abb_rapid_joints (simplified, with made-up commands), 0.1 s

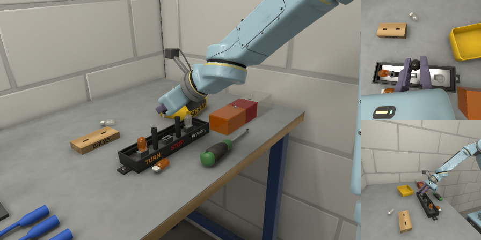R joints 74 30 52 116 -93 -13 -125, 567 -221 95, 80 13 -58, 21 -98 7, 18. Torso joints 344. Camera 87 220 352, 64 -65 -42, -73 -69 -5
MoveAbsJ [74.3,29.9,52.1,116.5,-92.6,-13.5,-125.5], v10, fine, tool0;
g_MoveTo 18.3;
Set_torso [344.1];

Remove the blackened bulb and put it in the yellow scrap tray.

MoveAbsJ [69.6,30.7,44.8,110.5,-104.2,-22.6,-114.3], v300, fine, tool0;
g_MoveTo 8.9;
